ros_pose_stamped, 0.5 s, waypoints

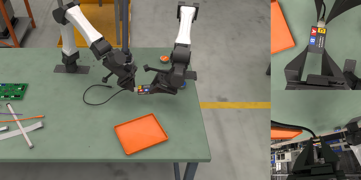R 272 64 85, 7 74 -67, -99 12 3, 23. L 280 157 101, -3 -43 -90, -100 2 2, 44. Camera 1179 157 988, -70 -6 -71, -8 100 -1
right_pose: {position: {x: 0.2724, y: 0.0639, z: 0.0849}, orientation: {x: -0.601, y: 0.688, z: 0.282, w: 0.294}}
right_gripper: {position: 0.0233}
left_pose: {position: {x: 0.2802, y: 0.1571, z: 0.1010}, orientation: {x: 0.684, y: -0.694, z: 0.147, w: 0.167}}
left_gripper: {position: 0.0444}

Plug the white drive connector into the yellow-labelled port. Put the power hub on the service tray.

right_pose: {position: {x: 0.2715, y: 0.0647, z: 0.0856}, orientation: {x: -0.631, y: 0.660, z: 0.286, w: 0.290}}
right_gripper: {position: 0.0188}
left_pose: {position: {x: 0.2802, y: 0.1567, z: 0.1013}, orientation: {x: 0.685, y: -0.693, z: 0.148, w: 0.167}}
left_gripper: {position: 0.0397}
